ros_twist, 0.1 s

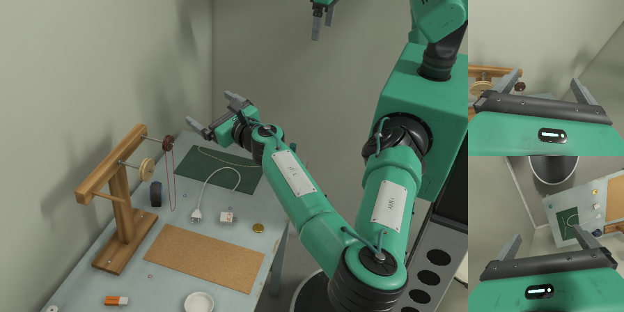R 394 -160 1327, 0 0 -100, 0 100 0, 110. L 508 314 1275, 91 -40 -7, -38 -90 23, 110. Base. Camera 45 1118 1882, 34 -70 -63, -89 -46 3

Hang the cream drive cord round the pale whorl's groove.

right_twist: {linear: {x: -0.004, y: 0.007, z: 0.002}, angular: {x: 0.00, y: 0.00, z: 0.00}}
right_gripper: {position: 0.110}
left_twist: {linear: {x: -0.004, y: 0.006, z: 0.000}, angular: {x: 0.00, y: 0.00, z: 0.00}}
left_gripper: {position: 0.110}
cmd_vel: {linear: {x: -0.046, y: 0.093}, angular: {z: -0.44}}
